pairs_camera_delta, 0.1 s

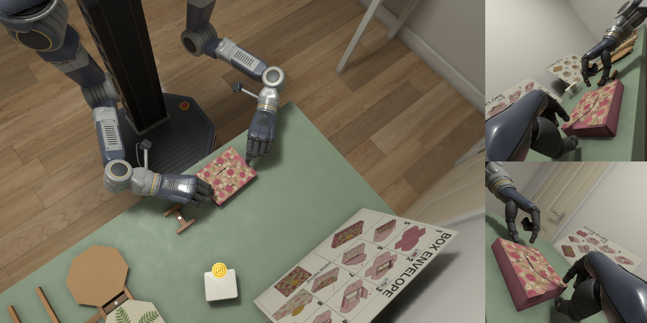R -107 89 978, 53 38 76, 84 -11 -53, 15, tips 15 26 124, 15 68 125, 6 44 75, -10 41 66, -21 39 59. L 20 -14 1032, -21 84 49, 14 -48 87, 15, tips 15 -25 125, 16 -67 125, 6 -43 74, -10 -40 66, -22 -39 60. Base. Camera 985, 8 -37 -92

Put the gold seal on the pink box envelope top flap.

R: position x=-2 y=+1 z=-3 rotation rx=+0.0 ry=+0.0 rz=+0.0 grip=+1 thumb thumb_x=+0 thumb_y=+0 thumb_z=+0 index index_x=-1 index_y=+0 index_z=+0 middle middle_x=+0 middle_y=+0 middle_z=+1 ring ring_x=+0 ring_y=+0 ring_z=+0 little little_x=+0 little_y=+0 little_z=+0 | L: position x=+3 y=-2 z=-1 rotation rx=+0.0 ry=-0.1 rz=+0.0 grip=-1 thumb thumb_x=+0 thumb_y=+0 thumb_z=+0 index index_x=+0 index_y=+0 index_z=+0 middle middle_x=+0 middle_y=+0 middle_z=+0 ring ring_x=+0 ring_y=+0 ring_z=+0 little little_x=+0 little_y=+0 little_z=+0 | base forward=+0 left=+0 turn_left=+0.0
